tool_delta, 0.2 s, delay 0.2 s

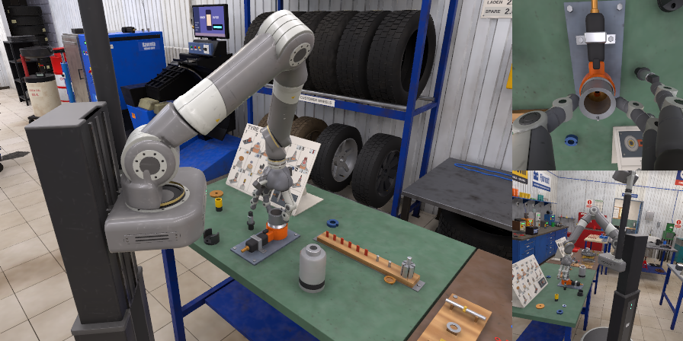R 59 648 1107, 1 100 1, -64 0 77, 58, tips 0 -42 176, 30 95 176, 0 40 178, -30 95 176. Base. Camera 752, -1 40 91, 100 2 0

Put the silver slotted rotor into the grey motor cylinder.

R500500500500500500508t500496500i500523485m500504500r500522486 B500500500
